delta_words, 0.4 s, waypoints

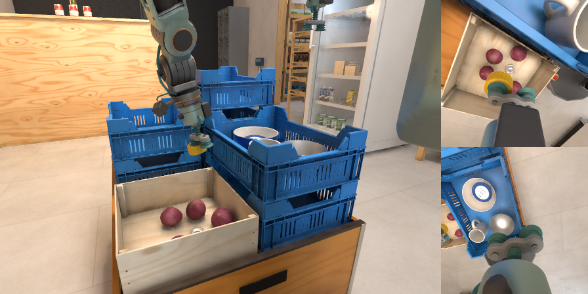R 273 -79 788, 0 100 0, 92 0 39, 40. L -50 200 578, 25 97 -1, 62 -16 -77, 0. Camera 816, 0 33 94, 100 1 0

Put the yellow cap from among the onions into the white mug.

R right 0 L right 147 up 70 away 16 tipnear 13 ccw 20 tipright 14
